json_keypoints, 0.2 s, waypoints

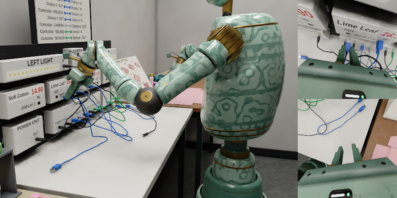R 373 -348 155, 46 25 -85, 50 -87 1, 28. L 634 277 193, 57 0 -82, 0 -100 -1, 15. Base. Camera 36 1252 425, 27 -94 -22, -96 -28 0
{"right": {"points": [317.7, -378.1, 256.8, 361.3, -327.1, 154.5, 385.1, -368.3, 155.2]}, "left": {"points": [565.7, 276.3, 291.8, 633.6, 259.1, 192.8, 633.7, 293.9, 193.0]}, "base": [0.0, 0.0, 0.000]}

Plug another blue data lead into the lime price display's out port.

{"right": {"points": [317.1, -377.6, 256.8, 361.4, -326.9, 154.6, 384.7, -368.4, 155.2]}, "left": {"points": [574.1, 282.4, 292.2, 642.0, 272.7, 193.3, 642.1, 292.7, 193.4]}, "base": [0.0, -0.5, 0.000]}
